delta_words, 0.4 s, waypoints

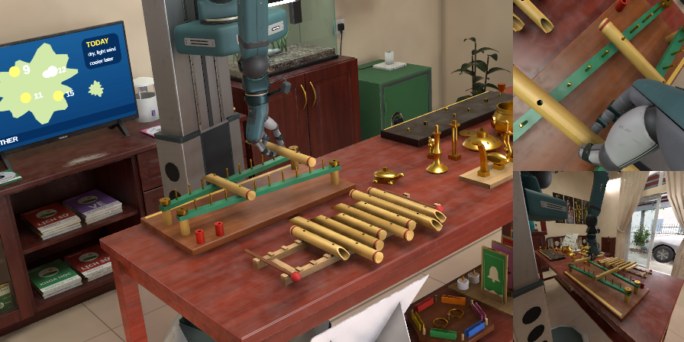R -10 629 1801, 48 80 37, -64 61 -47, 8, tips 16 30 124, 16 61 125, 6 45 63. Base. Camera 1551, -4 36 93, 100 10 0

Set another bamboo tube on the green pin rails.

R left 1 down 6 away 3 close 8t502518494i502483494m500500500 B500500500
